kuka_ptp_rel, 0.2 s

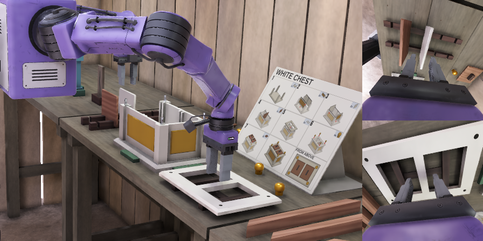R joints 110 65 42 107 -71 -69 55, 453 -347 882, 0 0 -100, -3 100 0, 52. L joints 93 71 80 100 -60 -99 -27, 497 375 982, 0 -1 -100, 100 7 0, 36. Torso joints 820. Base. Camera -353 -1617 1417, 46 85 -26, 88 -47 5

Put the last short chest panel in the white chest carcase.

R: PTP_REL {A1 0.22, A2 0.19, A3 -0.01, A4 0.19, A5 0.05, A6 -0.22, A7 0.07}
L: PTP_REL {A1 -0.15, A2 0.09, A3 -0.03, A4 -0.06, A5 -0.19, A6 0.23, A7 -0.23}
SET_torso({t1 -1.1})
